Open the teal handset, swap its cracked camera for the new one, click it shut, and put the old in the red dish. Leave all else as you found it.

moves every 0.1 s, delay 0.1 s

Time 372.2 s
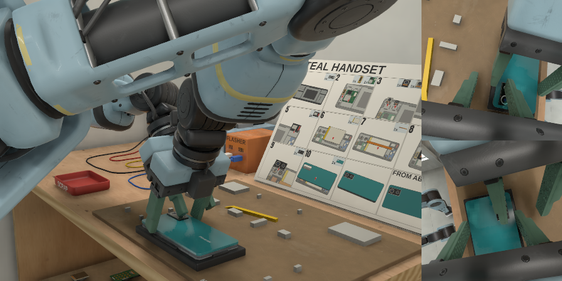C512 R483573437475591534580500560073e520487354 L491571444535581453420499440045e400534495

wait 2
R501499500500500500490
R501497500
R501496500
R501494500
R501494500
R501498500
hold
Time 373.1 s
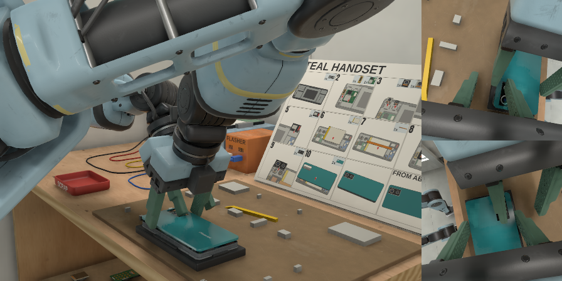C512 R483572437475591534580500560073e520487354 L491571444535581453420499440045e400534495

hold
L496497505
L492487511
L491478513
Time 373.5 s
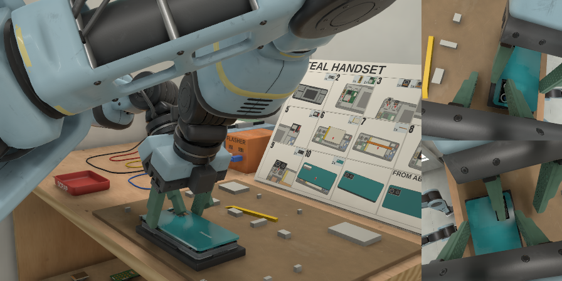C512 R483572437475591534580500560073e520487354 L490569446534582454420499440045e398532497

R501499500 L492478512
R508496498 L495487507
R518493495
R531494491 L500500500
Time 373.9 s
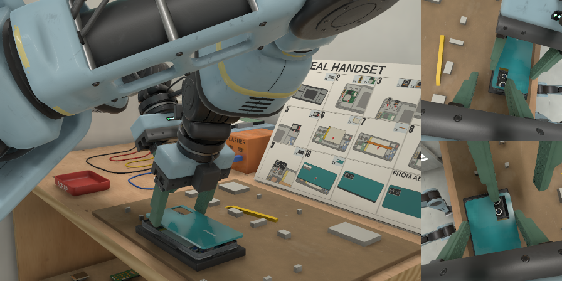C512 R487570436475591534580500559073e521487350 L487563449535582454420500440045e396529499

R542498488 L500500499501500501485
R547501487 L499502497506500504500
R548501487 L497505496511501508500
R548500487 L497505495513500509500
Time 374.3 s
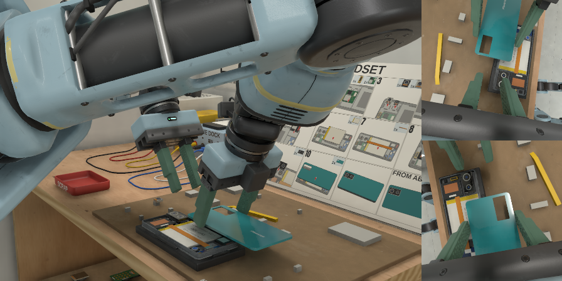C512 R509569430475591534580500560073e522494339 L487564448527589463420500440030e399526497

R548501487 L496505494513500509500
R547503488 L496506494513500510500e517479485
R545506488 L496506495513500510500e519481482
R537512490 L496505494513500509500
